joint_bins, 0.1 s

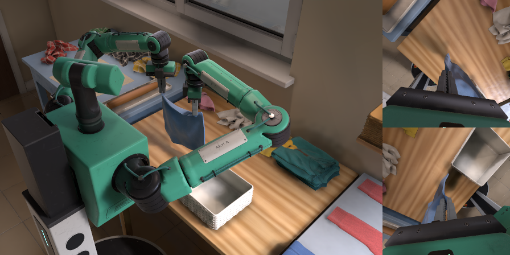R joints 111 25 -84 110 -67 97 -46, 457 -39 287, -1 0 -100, -74 -68 1, 5. L joints 105 43 -77 117 111 -103 118, 462 159 288, 0 -3 -100, 64 -77 3, 2. Torso joints 510. Base. Camera -336 -861 1114, 54 57 -62, 73 -69 0

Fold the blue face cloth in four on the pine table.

128 127 129 131 129 127 130 16 128 131 129 133 131 128 134 1 128 128 128 128
